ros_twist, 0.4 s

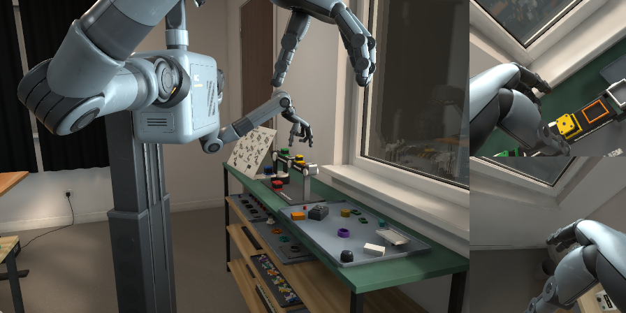R 456 -441 523, 0 0 -100, 98 -18 0, 96, tips 17 -13 122, 29 106 123, 6 107 125, -18 107 121. L 369 552 253, -6 -4 -100, -85 -52 8, 56, tips 17 -2 125, 28 -95 126, 6 -54 106, -13 -41 66. Base. Camera 465 -928 515, -25 94 -21, 97 26 -2

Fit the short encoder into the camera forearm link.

right_twist: {linear: {x: 0.000, y: 0.000, z: 0.000}, angular: {x: 0.00, y: 0.00, z: 0.00}}
right_gripper: {position: 0.096}
right_thumb: {thumb_x: 0.000, thumb_y: 0.000, thumb_z: 0.000}
right_index: {index_x: 0.000, index_y: 0.000, index_z: 0.000}
right_middle: {middle_x: 0.000, middle_y: 0.000, middle_z: 0.000}
right_ring: {ring_x: 0.000, ring_y: 0.000, ring_z: 0.000}
left_twist: {linear: {x: 0.000, y: 0.000, z: 0.000}, angular: {x: 0.00, y: 0.00, z: 0.00}}
left_gripper: {position: 0.069}
left_thumb: {thumb_x: 0.000, thumb_y: 0.011, thumb_z: -0.003}
left_index: {index_x: 0.001, index_y: -0.003, index_z: -0.003}
left_middle: {middle_x: 0.000, middle_y: 0.003, middle_z: -0.028}
left_ring: {ring_x: 0.000, ring_y: 0.000, ring_z: 0.000}
cmd_vel: {linear: {x: 0.000, y: 0.000}, angular: {z: 0.000}}
